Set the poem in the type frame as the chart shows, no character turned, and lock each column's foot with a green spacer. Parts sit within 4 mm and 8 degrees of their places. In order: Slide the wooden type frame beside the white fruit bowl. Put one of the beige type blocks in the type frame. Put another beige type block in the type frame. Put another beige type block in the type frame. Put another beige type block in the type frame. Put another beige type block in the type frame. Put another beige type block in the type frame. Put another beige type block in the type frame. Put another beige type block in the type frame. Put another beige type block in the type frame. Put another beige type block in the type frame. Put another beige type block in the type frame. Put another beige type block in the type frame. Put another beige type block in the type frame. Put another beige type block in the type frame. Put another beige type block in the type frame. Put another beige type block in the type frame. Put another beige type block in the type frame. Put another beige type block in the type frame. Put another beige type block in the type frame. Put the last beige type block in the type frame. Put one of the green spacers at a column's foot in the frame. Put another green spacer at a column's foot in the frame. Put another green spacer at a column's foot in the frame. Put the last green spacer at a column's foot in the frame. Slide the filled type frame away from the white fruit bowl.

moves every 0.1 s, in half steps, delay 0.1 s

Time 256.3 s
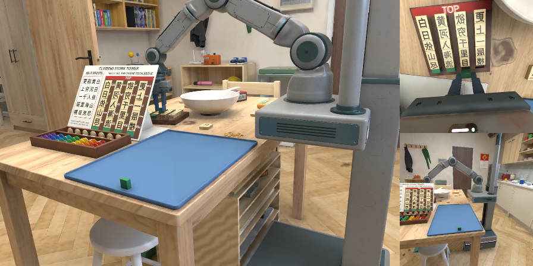C516 R457569575500600500595500468023e524461546

hold
R500500500
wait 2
R500512500
R499522502
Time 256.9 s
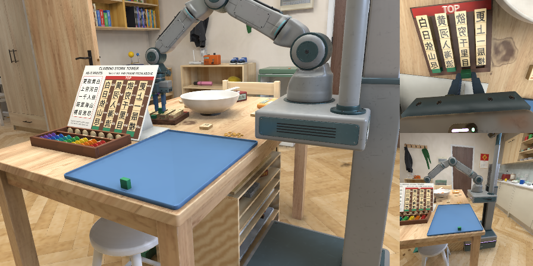C516 R457569574500600500595500468023e524460546

R501526503
R502522505
R503522503
R501522503
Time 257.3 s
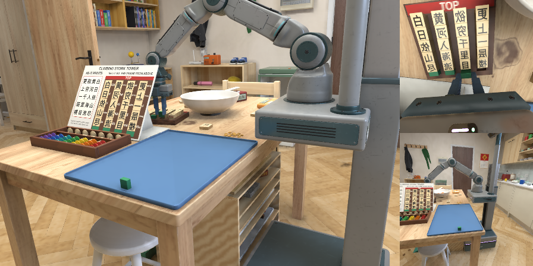C516 R458574575500600500595500468023e523464548

R499518502
R502512501
R502508501
hold
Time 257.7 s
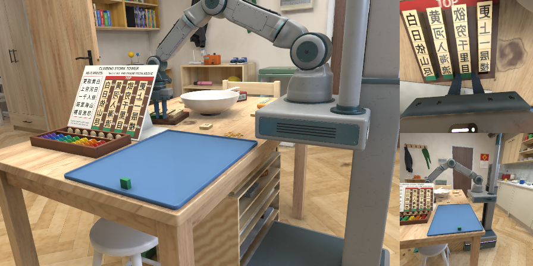C516 R458578575500600500595500468023e522465548

R500500500
hold
hold
R500500500500500500510
R500500500500500500508
